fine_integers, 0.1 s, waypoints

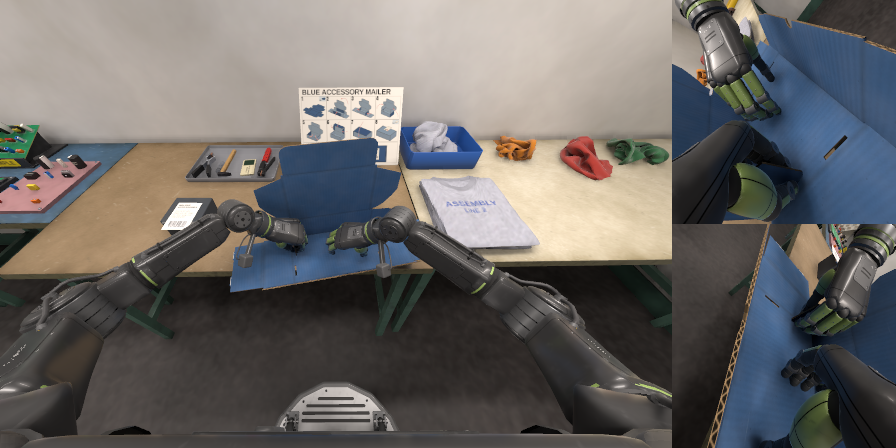R 496 -37 18, 28 -3 -96, 17 99 2, 72, tips 13 4 124, 21 92 125, 4 89 125, -12 90 122, -27 91 108. L 508 122 18, 26 1 -97, -11 99 -1, 0, tips 16 -40 123, 20 -53 124, 5 -50 125, -12 -49 120, -28 -50 108. Base. Head 0 48. Camera 96 -1 583, 67 0 -74, 0 -100 0
49566,-3725,1763,2445,28407,-104,7199,1346,361,12440,2097,9182,12475,408,8939,12527,-1237,8996,12192,-2749,9147,10843,50829,12151,1823,-1552,28779,-7,0,1643,-4017,12282,1999,-5291,12432,502,-5030,12508,-1193,-4869,12031,-2763,-4968,10835,0,0,0,-17,8362

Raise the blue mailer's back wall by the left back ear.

49434,-3738,1219,2407,28491,-234,7146,1511,460,12446,2281,9131,12555,411,8877,12531,-1235,9012,12192,-2722,9085,10876,51279,12642,588,-1617,28716,295,0,1804,-6596,11036,1967,-3960,11866,506,-4250,12073,-1186,-4818,12007,-2705,-4904,10845,-9,-66,-3,-50,8349
